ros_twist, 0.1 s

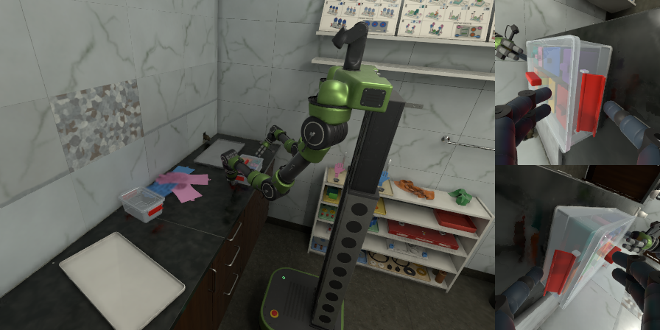R 506 -486 65, 30 82 -50, -40 58 71, 86, tips 0 -52 146, 12 51 147, -12 51 147. L 533 -200 62, -2 -82 -57, 1 57 -82, 65, tips 0 42 145, 12 -40 147, -12 -41 147. Base. Camera 75 1114 866, 26 -85 -46, -95 -32 6

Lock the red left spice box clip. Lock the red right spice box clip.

right_twist: {linear: {x: 0.002, y: 0.032, z: 0.005}, angular: {x: 0.00, y: 0.00, z: 0.00}}
right_gripper: {position: 0.087}
right_thumb: {thumb_x: 0.000, thumb_y: 0.000, thumb_z: 0.000}
right_index: {index_x: 0.000, index_y: 0.000, index_z: 0.000}
right_middle: {middle_x: 0.000, middle_y: 0.000, middle_z: 0.000}
left_twist: {linear: {x: 0.004, y: -0.031, z: 0.006}, angular: {x: 0.00, y: 0.00, z: 0.00}}
left_gripper: {position: 0.066}
left_thumb: {thumb_x: 0.000, thumb_y: 0.000, thumb_z: 0.000}
left_index: {index_x: 0.000, index_y: 0.000, index_z: 0.000}
left_middle: {middle_x: 0.000, middle_y: 0.000, middle_z: 0.000}
cmd_vel: {linear: {x: 0.000, y: 0.000}, angular: {z: 0.00}}
